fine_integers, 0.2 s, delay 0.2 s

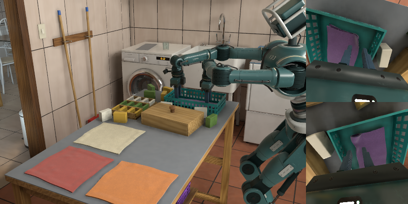R 600 -92 76, -2 -12 -99, -25 -96 13, 29. L 422 -47 74, -2 -12 -99, 24 96 -12, 29. Base. Camera 367 1652 693, 20 -91 -35, -98 -21 -1
59970,-9237,7630,29920,-3761,-134,2883,42212,-4671,7438,-3783,-31032,1949,2918,0,0,0

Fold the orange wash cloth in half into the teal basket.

59841,-9711,11340,30671,-3857,-71,3794,42141,-5156,11317,-3773,-31124,636,3830,10,26,1
